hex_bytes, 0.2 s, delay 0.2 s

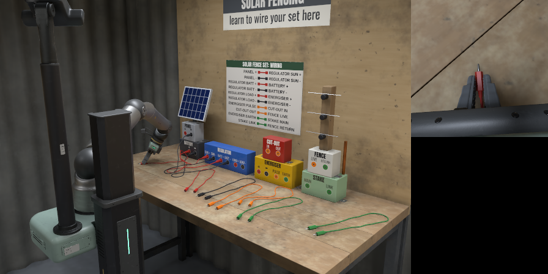R -337 614 1951, -53 85 -5, -10 0 100, 12. Base. Camera 630, 0 24 97, 100 1 0

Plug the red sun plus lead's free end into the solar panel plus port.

8638156C46F68009ABFFF800800800
